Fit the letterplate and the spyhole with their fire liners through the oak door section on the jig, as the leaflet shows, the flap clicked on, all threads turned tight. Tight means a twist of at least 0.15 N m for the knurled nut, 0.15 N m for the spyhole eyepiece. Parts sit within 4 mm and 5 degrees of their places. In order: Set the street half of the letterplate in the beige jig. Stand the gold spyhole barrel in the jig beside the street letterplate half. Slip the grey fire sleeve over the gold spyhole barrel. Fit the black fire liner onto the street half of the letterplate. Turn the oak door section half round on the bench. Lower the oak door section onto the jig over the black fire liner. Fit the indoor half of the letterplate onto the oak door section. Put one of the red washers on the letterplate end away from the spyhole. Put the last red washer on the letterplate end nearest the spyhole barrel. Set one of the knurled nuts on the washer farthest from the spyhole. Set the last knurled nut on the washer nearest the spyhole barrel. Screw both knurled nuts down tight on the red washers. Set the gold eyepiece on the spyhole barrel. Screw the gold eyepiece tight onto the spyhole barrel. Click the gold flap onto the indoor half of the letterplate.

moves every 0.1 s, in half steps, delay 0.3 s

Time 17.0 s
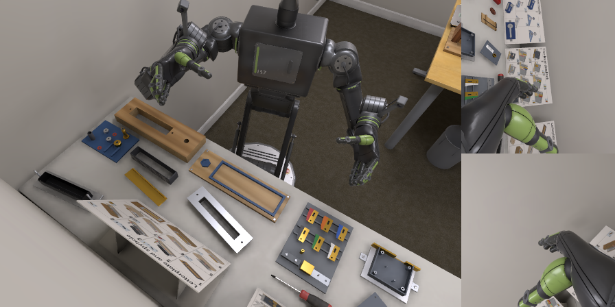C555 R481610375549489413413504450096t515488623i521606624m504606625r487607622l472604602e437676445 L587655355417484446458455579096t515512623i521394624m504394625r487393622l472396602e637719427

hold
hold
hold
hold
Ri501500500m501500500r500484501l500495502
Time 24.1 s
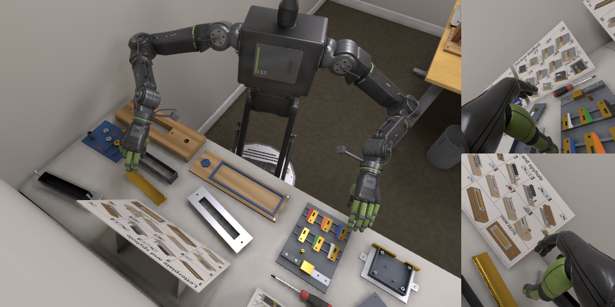C555 R431709384481594470483467407062t515508625i524585626m506585625r490540566l478539560e422674495 L603712341483587453530550581096t515512623i521394624m504394625r487393622l472396602e670694438

hold
R501498502
hold
hold
hold
R501500502
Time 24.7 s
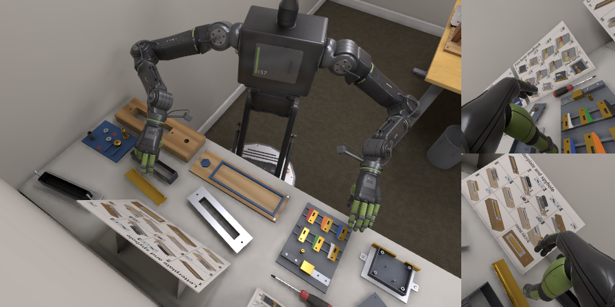C555 R441710384483594470486468406062t515508625i524585626m506585625r490540566l478539560e423680492 L603712341483587453530550581096t515512623i521394624m504394625r487393622l472396602e670694438

R499500503
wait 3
B501500504
B503498517
B507497535
B511496550
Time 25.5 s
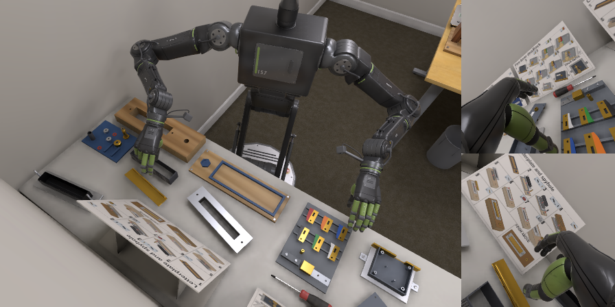C555 R441710384484594470486468406062t515508625i524585626m506585625r490540566l478539560e423680492 L603712341483587453530550581096t515512623i521394624m504394625r487393622l472396602e670694438

B513495560
B514494564
B513494563
B512495555
B509497541
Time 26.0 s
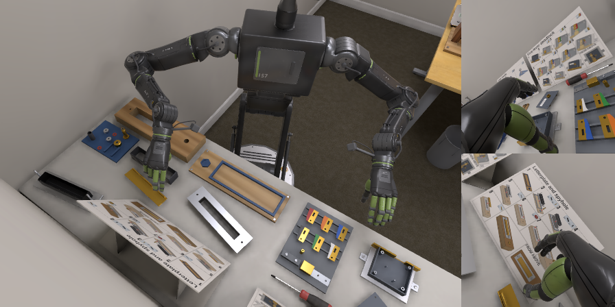C555 R454710365488594468499468405062t515508625i524585626m506585625r490540566l478539560e421680470 L620712346490587451518550585096t515512623i521394624m504394625r487393622l472396602e673694451

B505498525
hold
hold
hold
hold
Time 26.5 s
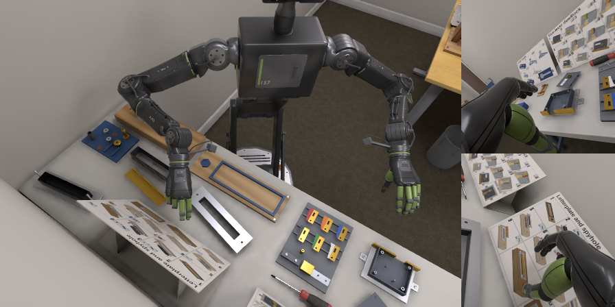C555 R473711344494594467516468407062t515508625i524585626m506585625r490540566l478539560e422680441 L640712354498587450502550587096t515512623i521394624m504394625r487393622l472396602e674694468

hold
hold
hold
hold
R499474503t500501500i500499500m500499500
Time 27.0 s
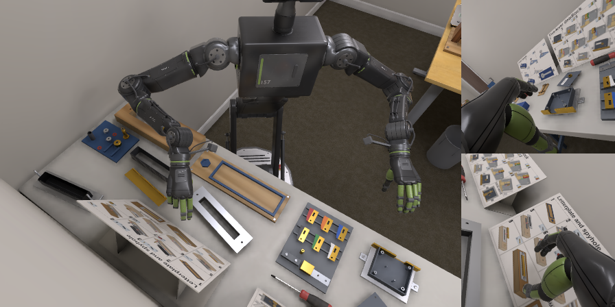C555 R473710344494594467516468407062t515508625i524585626m506585625r490540566l478539560e422680441 L640712355499587450502550587096t515512623i521394624m504394625r487393622l472396602e674694468

R497448503t500505500i500498500m500498500r500500499l500500499
R486428504500502500500t500501500i500501500m501500500r499500500
R469424509503506501500i500500499
R440440517506510504500i500500499l501500500
R414462523507512506500i500499500
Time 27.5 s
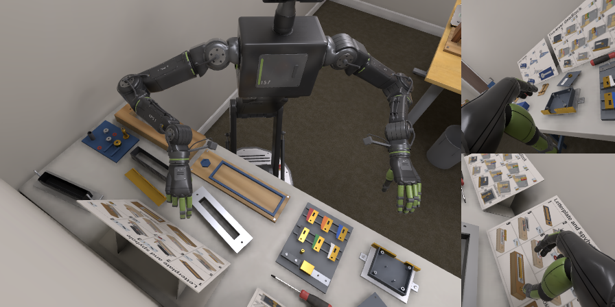C555 R473705344494594467516468407060t515510625i524584626m506584625r490540566l478539560e422678440 L640712355499587450502550587096t515512623i521394624m504394625r487393622l472396602e674694468

R401476526507514506500m499500500r501500500
R397482528509516505500
R399486527509516505500
R399488527507514506500
R399490527509514505500
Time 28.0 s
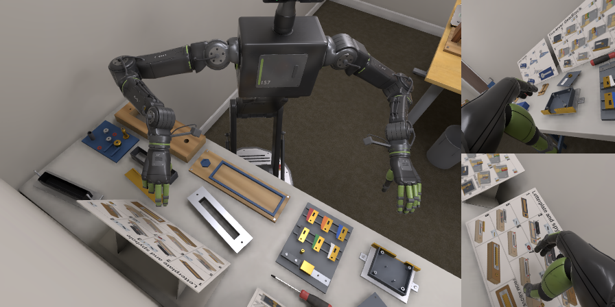C555 R455692349487595472509473404060t515510624i524584625m507585625r490540566l479539559e417661449 L640712355499587450502550587096t515512623i521394624m504394625r487393622l472396602e674694468

R399492527509516505500e507450532
R399500527509516507500
R399504527509516507500
R401508526509516505500
R401512526509514505500
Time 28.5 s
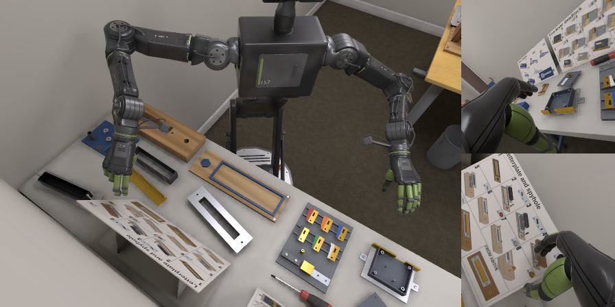C555 R428690355480596482496481402060t515510624i524584625m506585625r490540566l479539559e417640461 L640712355499587450502550587096t515512623i521394624m504394625r487393622l472396602e674694468

R401518526509514505500
R402520526509516505500
R404524525509516505500
R404530525509514505500
R406532524509514505500
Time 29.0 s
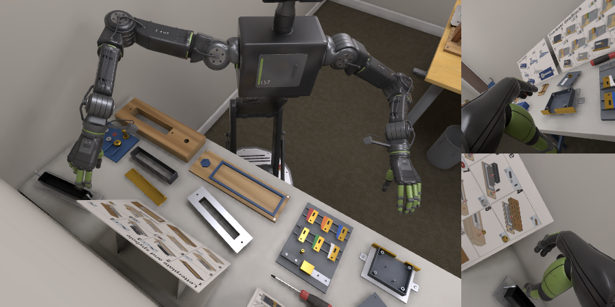C555 R400693362473596493483488402060t515510625i524584625m506585625r490540566l479539559e418635464 L640712355499587450502550587096t515512623i521394624m504394625r487393622l472396602e674694468

R408532523510514504500
R408532523509514505500
R414536523509514505500
R430548519506510504500
R452562514505508502500
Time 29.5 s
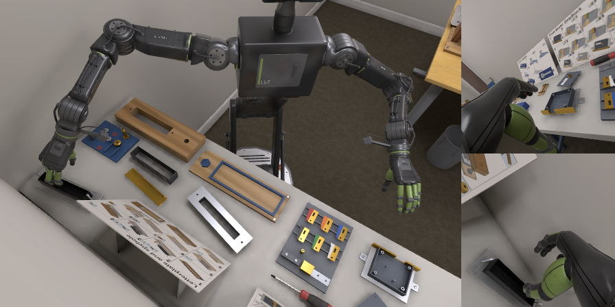C555 R373701369470595505470496405060t515510625i524584625m506585625r490540566l479539559e417641460 L640711355499587450502550587096t515512623i521394624m504394625r487393622l472396602e674694468

R474566506503504503500
R493568503
R501558502
R503544501
R503524501
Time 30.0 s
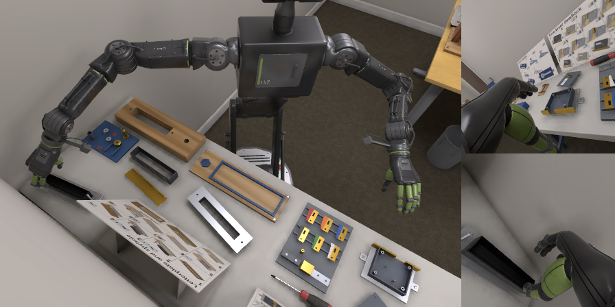C555 R356718373469594513461500408060t515510624i524584625m506585625r490540566l479539559e416657453 L640711355499587450502550587096t515512623i521394624m504394625r487393622l472396602e674694468

hold
hold
hold
hold
hold
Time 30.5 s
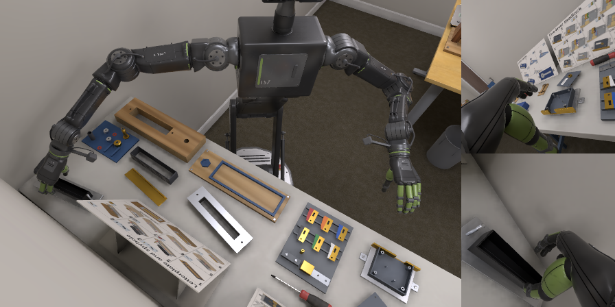C555 R356727373469594513461500408060t515510624i524584625m506585625r490540566l479539559e416660452 L640711355499587450502550587096t515512623i521394624m504394625r487393622l472396602e674694468

hold
R503494501
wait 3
R503514507t500504500i500498500m500498500
R503532512t501517499i499491500m500492499r500501498l500500499
R504542509t500506500i500497500m500497500r499500500l500500501
R502540504t501519497i499489499m500489498r500500498l500500498
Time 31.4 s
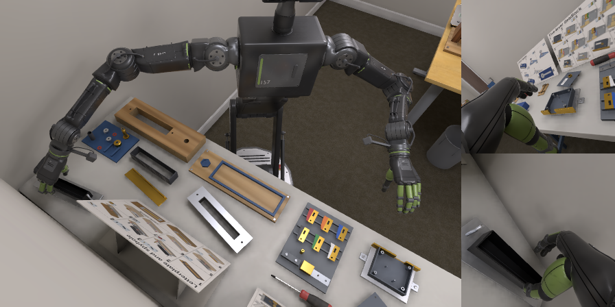C555 R356728373468594513461500408059t515510625i524584625m506584625r490540566l479539559e416660452 L640711355499587450502550587096t515512623i521394624m504394625r487393622l472396602e674694468

R501538502t499493500i500502500m500501500r500500501l500500501
R503530501
R503518501t500488500i501505500
R501504502t500495500
Rt500499500
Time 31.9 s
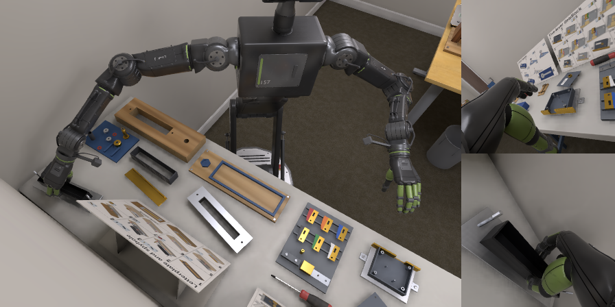C555 R356738374469594513461500408043t515520624i523577625m506578625r490540565l479539559e417665450 L640711355499587450502550587096t515512623i521394624m504394625r487393622l472396602e674694468

hold
Rt500506500i500495500m500496500
hold
Rt500505500i500495500m500496500
Rt500504500i500495500m500496500
Rt500503500i500499500m500496500
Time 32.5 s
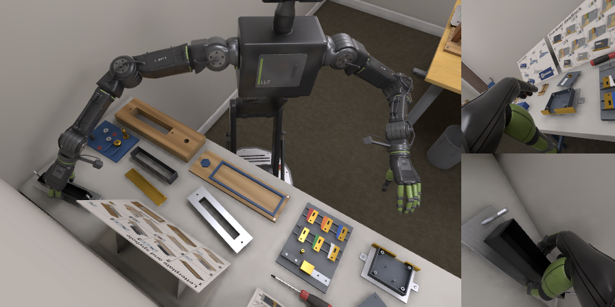C555 R356740374469594513461500408048t515515624i524578625m506578625r490540566l479539560e417667450 L640711355499587450502550587096t515512623i521394624m504394625r487393622l472396602e674694468

Rt500503500i500501500m500501500
Rt500503500
Rt500504500
hold
Rt500505499i499497500m500497500
Rt501517496i499490499m500491498r500500498l500500498
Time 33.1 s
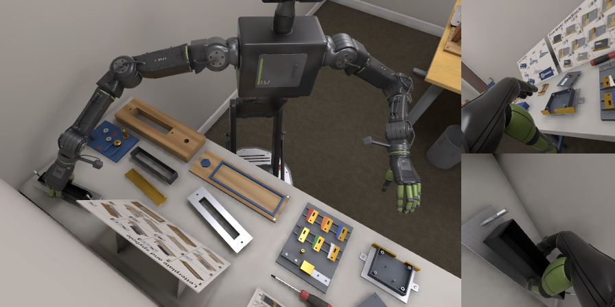C555 R356740374469594513461500408040t515521624i524576625m506576625r490540566l479539560e417667450 L640711355499587450502550587096t515512623i521394624m504394625r487393622l472396602e674694468

Rt503530490i498484497m500485496r500500497l501500497
R503494501t503533488i498483496m500485495
R503484501t503534487i498482496m499484495r500500497l501501497
R501470502r500500497
R501456502498502501500r500500497l500500498
R503454501r500500497l500500498
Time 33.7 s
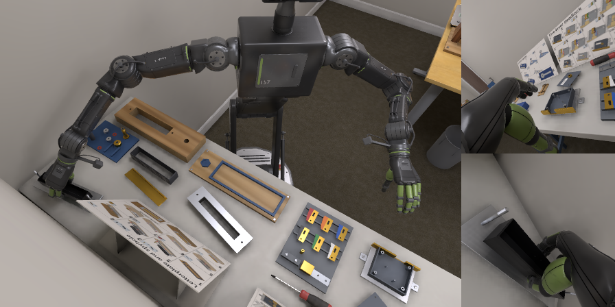C555 R356740374469594513461500408034t515525624i523574625m506574625r490540563l479539557e417666450 L640711355499587450502550587096t515512623i521394624m504394625r487393622l472396602e674694468

R503468503
Ri499481495m500483494r500501497l500501498
hold
hold
R503492501r499501499l500501498
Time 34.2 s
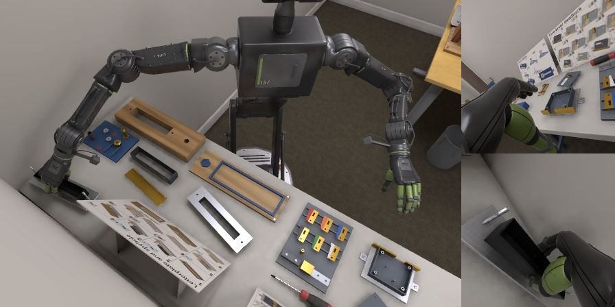C555 R356732374469594513461500408034t515525624i523574626m506574625r491540559l479540554e416661452 L640712355499587450502550587096t515512623i521394624m504394625r487393622l472396602e674694468

hold
hold
Rr500502499e501512502
Re501520508
hold
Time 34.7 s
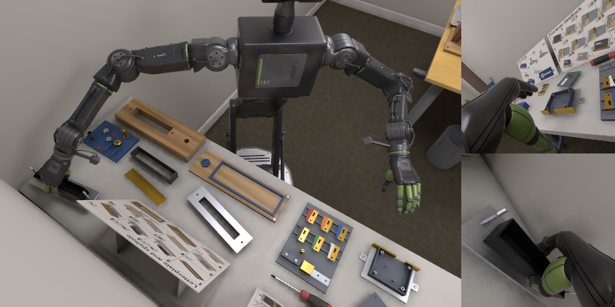C555 R356732374469594513461500408034t515525624i524574625m506574625r490542557l478542551e416661452 L640712355499587450502550587096t515512623i521394624m504394625r487393622l472396602e674694468

R503494501e503526507
Re503538507
R503496503e505544507
Re508548503
Re511550500
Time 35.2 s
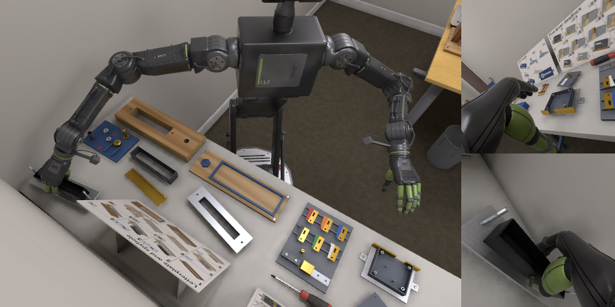C555 R356732374469594513461500408034t515525624i524574625m506574625r490543556l478542551e417665453 L640711355499587450502550587096t515512623i521394624m504394625r487393622l472396602e674693468

R504494500e514554496
R504494498e518554490
R504494498e520552485
R504492498e523550482
R504494500500498500500e524546479
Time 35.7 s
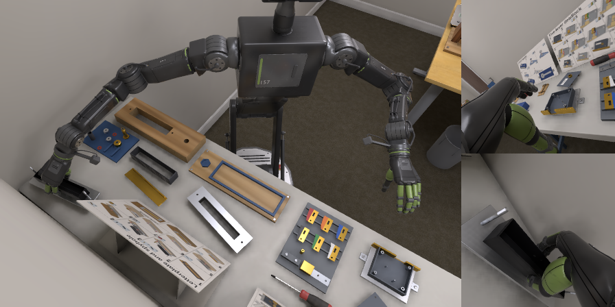C555 R356732374469594513461500408034t515525624i524574625m506574625r490543556l478542551e419679454 L640711355499587450502550587096t515512623i521394624m504394625r487393622l472396602e674694468

R504494500e515526485
hold
hold
R503490503
R503468503
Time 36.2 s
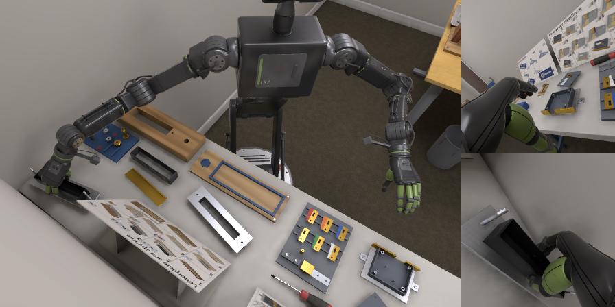C555 R356732374469594513461500408034t515525624i524574625m506574625r490543556l478542551e425691450 L640711355499587450502550587096t515512623i521394624m504394625r487393622l472396602e674694468

R505446507
R518436527
R539440551
R561456563
R579470560e524548562
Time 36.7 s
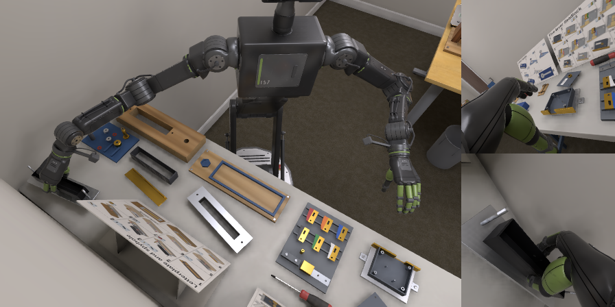C555 R356726375468594513461499408034t515525624i524574625m506574625r490543556l478542551e424689454 L640712355499587450502550587096t515512623i521394624m504394625r487393622l472396602e674694468

R593478530
R603478498502498499500
R607478475
R605480467501498497500
R604480463499498498500
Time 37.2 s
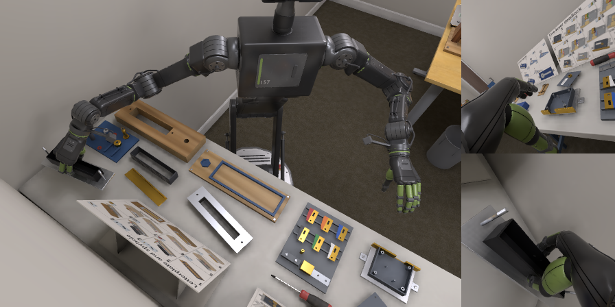C555 R373717387468594512462499408034t515525624i524574625m506574625r490543556l478542551e427697467 L640711355499587450502550587096t515512623i521394624m504394625r487393622l472396602e674694468

R606478462500496500500
R606478464
R605478465499498498500e489482463
R603480466499496498500
R603482466
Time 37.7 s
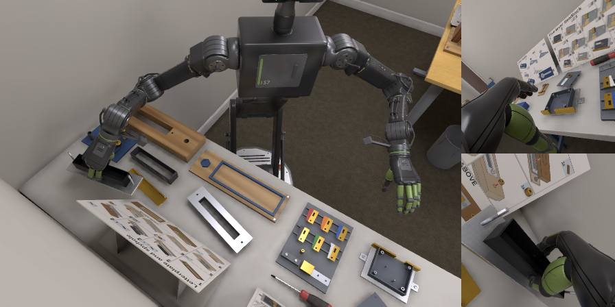C555 R401713379467594512464500407034t515525624i524574625m506574625r490543556l478542551e428699464 L640711355499587450502550587096t515512623i521394624m504394625r487393622l472396602e674694468

R602484464500498500500
R604484463500496500500
R604486463
R605488465499496498500
R605490465497496499500t504533488
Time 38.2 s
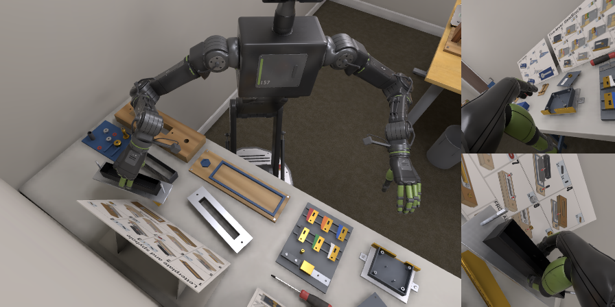C555 R429709369467594512466500406034t515525624i524574625m506574625r490543556l478542551e427694450 L640712355499587450502550587096t515512623i521394624m504394625r487393622l472396602e674694468

R605492465498496501500
R605494465500496500500
R605496465499496498500e555498425
R602498464e532468430
R598500465498498501500e526450428
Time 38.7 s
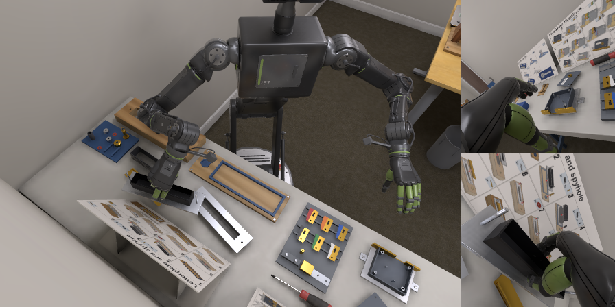C555 R459708358467594511470500405034t516525624i524574625m506574625r490543556l478542551e442700424 L640712355499587450502550587096t515512623i521394624m504394625r487393622l472396602e674694468

R600502465500496500500e538454430
R601502466499496498500e555466434
R601502466499496498500e567478442
R601504466e578490448
R600502465497496499500e587494453
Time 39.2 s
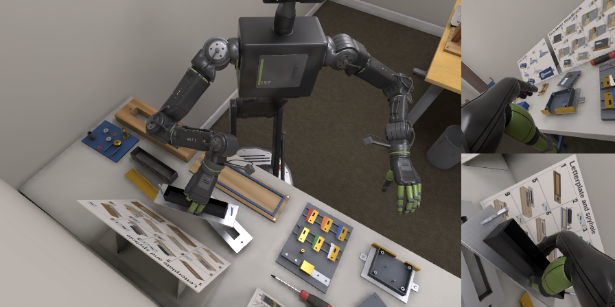C555 R484709348466594510472501404034t516525624i524574625m506574625r490543556l478542551e450692408 L640712355499587450502550587096t515512623i521394624m504394625r487393622l472396602e674694468

R598506465e588496461
R589516469e582500472
R572528476500498500500e567504483
R540538487e538512497
R512540497497498499500e511518506
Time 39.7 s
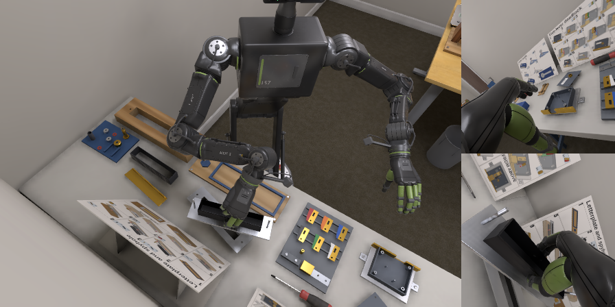C555 R512711338467594509475501403034t516525624i524574625m506574625r490543556l478542551e471688394 L641712355499587450502550587096t515512623i521394624m504394625r487393622l472396602e674694468

R496524502
hold
R497496503
R499496503
hold
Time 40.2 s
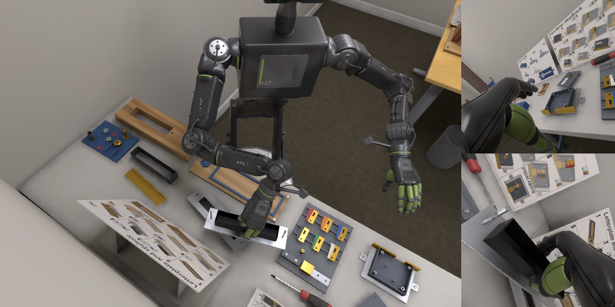C555 R523721335467594509476501403034t516525624i524574625m506574625r490543556l478542551e480691393 L641712355499587450502550587096t515512623i521394624m504394625r487393622l472396602e674694468

hold
R496496502
R494496502
hold
hold
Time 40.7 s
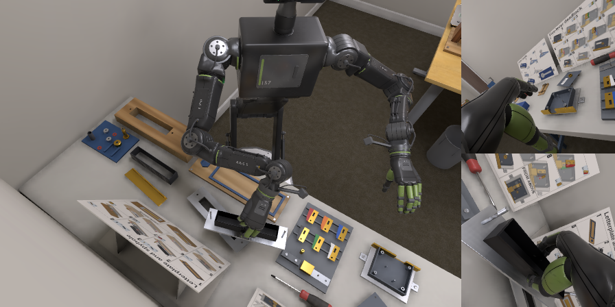C555 R522721334467594509476500403034t516525624i524574625m506574625r490543556l478542551e480691393 L641712355499587450502550587096t515512623i521394624m504394625r487393622l472396602e674694468

hold
B498502497
B492510490
B483520480
B475530470
B468539461
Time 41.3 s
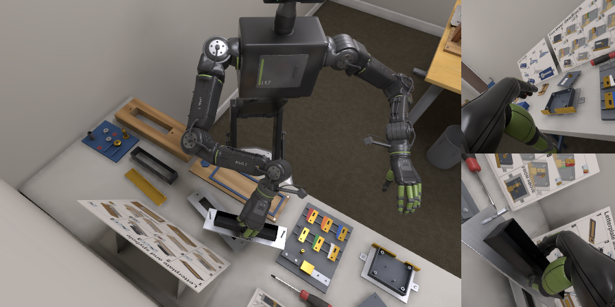C555 R522721335467594509476501403034t516525624i524574625m506574625r490543556l478542551e480691394 L640712354498587450503550587096t515512623i521394624m504394625r487393622l472396602e674694468

B464545455
B462549452
B462549452
B464546454
B468540459
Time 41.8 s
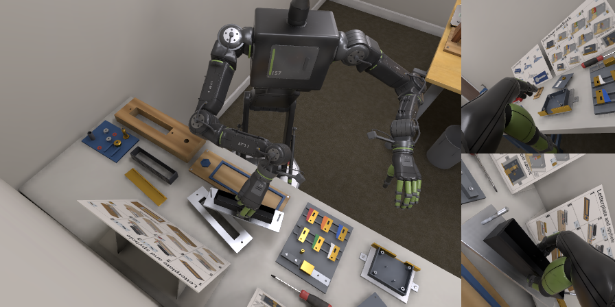C555 R522721357468594513463500407034t516525624i524574625m506574625r490543556l478542551e490692424 L642711360492587451515550585096t515512623i521394624m504394625r487393622l472396602e694693468

B473534466
R492498501 B479525475
B488514485
hold
hold
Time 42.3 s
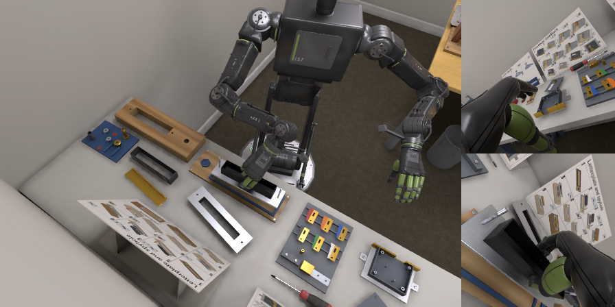C555 R526721379470594517450500413034t516525624i524574625m506574625r490543556l478542551e501691447 L645712365484587452527550582096t515512623i521394624m504394625r487393622l472396602e708694464

hold
hold
hold
Rt502533487
hold
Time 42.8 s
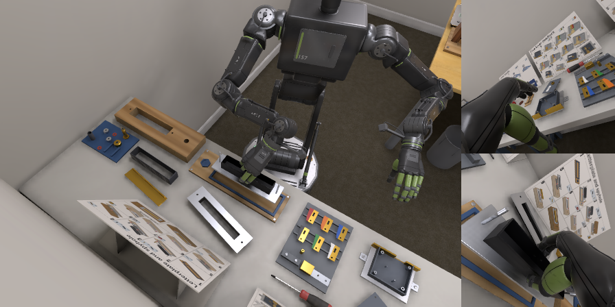C555 R525722382471594519447501415034t516525624i524574625m506574625r490543556l478542551e504692452 L644712365483587453529550582096t515512623i521394624m504394625r487393622l472396602e711694463

hold
hold
hold
R498504505
R496512506
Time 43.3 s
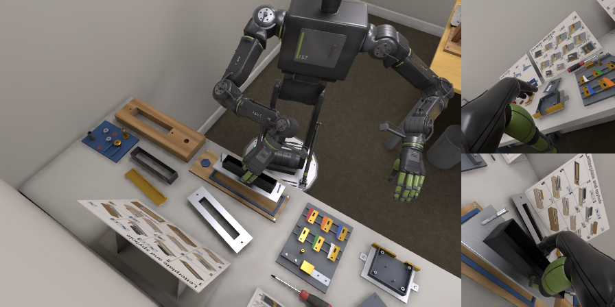C555 R526721383471594518448500415034t515525624i524574625m506574625r490543556l478542551e504692452 L645712365483587453529550582096t515512623i521394624m504394625r487393622l472396602e712694463

R496526506500502500500
R495532504
R497522503500500500500
hold
hold
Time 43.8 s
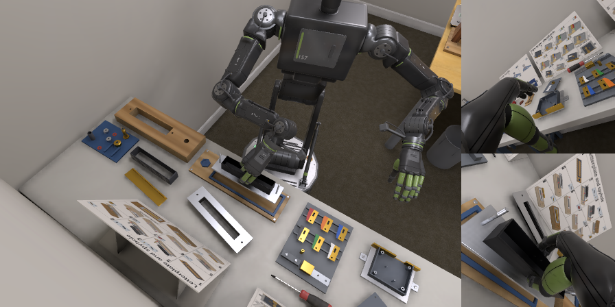C555 R525725383471594519447501415034t515525624i524574625m506574625r490543556l478542551e504693453 L645712365483587453529550582096t515512623i521394624m504394625r487393622l472396602e712694463

hold
hold
R504496494500502500500
R505496487501504502500
R504496490
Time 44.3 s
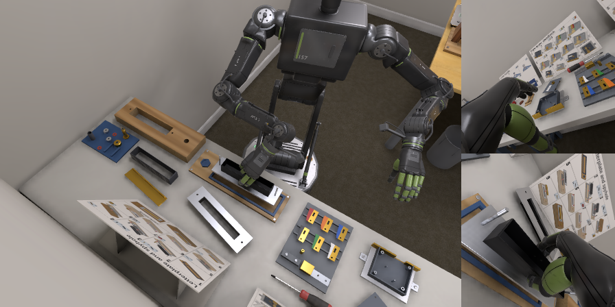C555 R525728383471594519447501415034t515525624i524574625m506574625r490543556l478542551e504695454 L645712365483587453529550582096t515512623i521394624m504394625r487393622l472396602e712694463

hold
R499494503499500498500
hold
R499494503500500500500
R499498503
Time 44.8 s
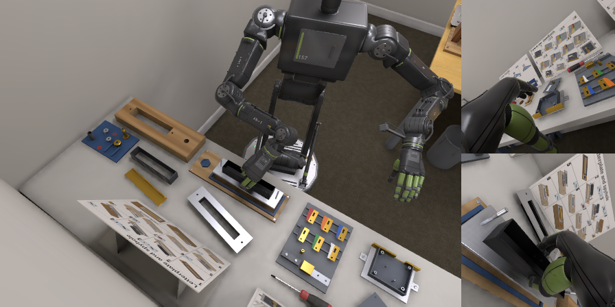C555 R526728381471594520445501416034t515525624i524574625m506574625r490543556l478542551e506694452 L645712365483587453529550582096t515512623i521394624m504394625r487393622l472396602e712694463

R499514503
R499530503
R499530503
R499522503
R499516503
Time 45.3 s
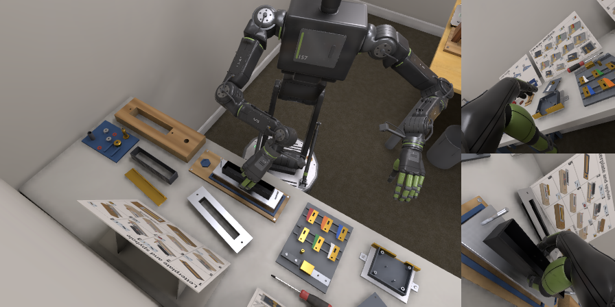C555 R526731381471594520445501416034t515525624i524574625m506574625r490543556l478542551e506695452 L645712365483587453529550582096t515512623i521394624m504394625r487393622l472396602e712694463

R499514503
R499508503
hold
hold
hold
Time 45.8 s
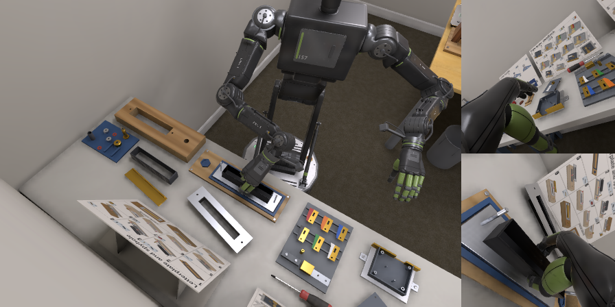C555 R526737381471594520445501416034t515525624i524574625m506574625r490543556l478542551e507697454 L645712365483587453529550582096t515512623i521394624m504394625r487393622l472396602e712694463

R499496503t501517496i499491498m500491498
Rt499500500i500499500m500499500
Rt500498500i500502500m500502500
Rt500497500i500504500m500504500
Rt500488500i500510500m500510500r500499502l500499501
Rt500487500r500498505l500498505
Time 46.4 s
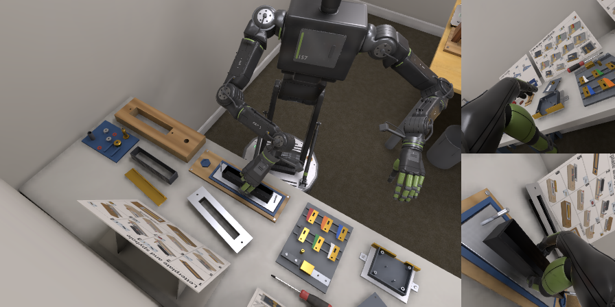C555 R526738381471594520445501416037t515523624i525575626m507575625r490543556l478542551e507698454 L645712365483587453529550582096t515512623i521394624m504394625r487393622l472396602e712694463

Rt500492500i499503500m500503500r500499504l500499504
Rr500498506l501498504
R499486503r500499505l501499504
R497464503r500499504l501500504
R490442508495496498500r500500502
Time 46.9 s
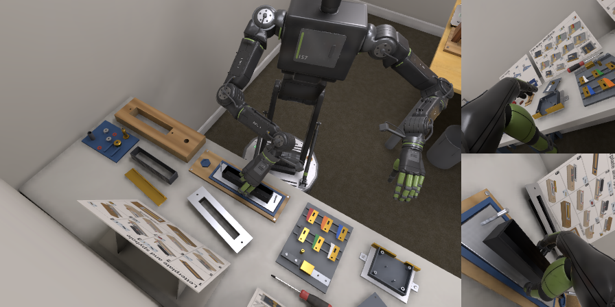C555 R526737381471594520445501416058t515511624i524583626m507583625r490542560l478540555e507698454 L645712365483587453529550582096t515512623i521394624m504394625r487393622l472396602e712694463

R478428516490490496500r500500501e453478513
R464430524482486492500r500500501l500500501e433482532
R456444529475482493500
R452462531475480491500
R452470531474478489500
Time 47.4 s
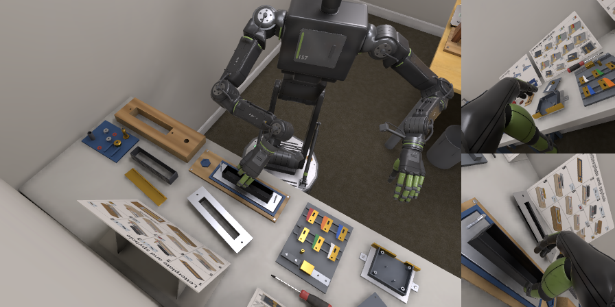C555 R523724382472595513450497414057t515511624i524582626m507583625r490540565l479539559e502694455 L645712365483587453529550582096t515512623i521394624m504394625r487393622l472396602e712694463

R452480531474478489500
R450490532473480487500
R451496529473480487500
R455500527476482488500
R470500521484486492500
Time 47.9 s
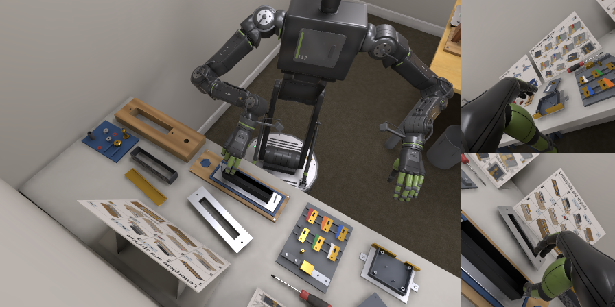C555 R511716389481597484466478409057t515511624i524582626m507583625r490540566l479539560e482694474 L645712365483587453529550582096t515512623i521394624m504394625r487393622l472396602e712694463

R485500511
hold
hold
hold
hold
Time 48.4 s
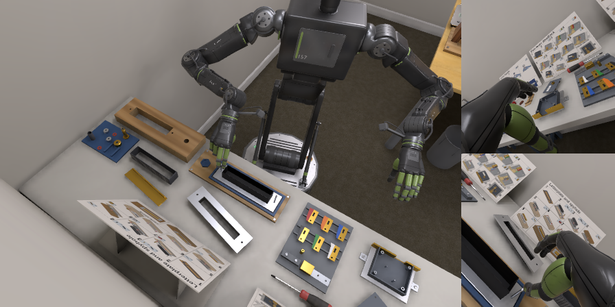C555 R503716394490594467475466409057t515511624i524582626m507583625r490540566l479539560e471691494 L645711366483587453529550582096t515512623i521394624m504394625r487393622l472396602e712694463

B501500499
B506495492
B517487479
B528478464
B537470453
